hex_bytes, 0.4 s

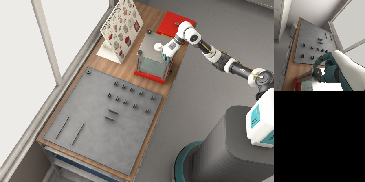R 296 1348 1024, 0 100 0, -76 0 -65, 3, tips -1 34 125, 31 60 125, 6 44 69, -10 41 63, -22 41 56. Base. Camera 1583, 7 86 51, 100 -8 0

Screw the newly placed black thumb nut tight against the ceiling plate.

800800800800800800FFF8818387FA7C07B57DF800800800800800800800800800800800800
